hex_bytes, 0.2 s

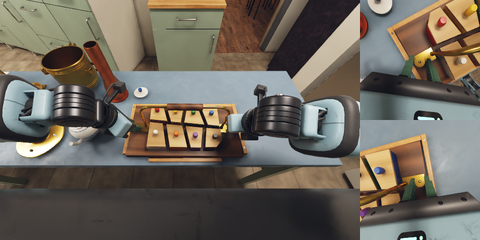R 187 417 229, -1 91 41, 100 1 1, 23. L -158 415 233, 26 91 31, 75 1 -66, 31. Base. Head 0 58. Camera 1199, 0 85 52, 100 0 0

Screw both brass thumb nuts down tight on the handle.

800800800800800800FF880280380290E817585B9D800800800800800
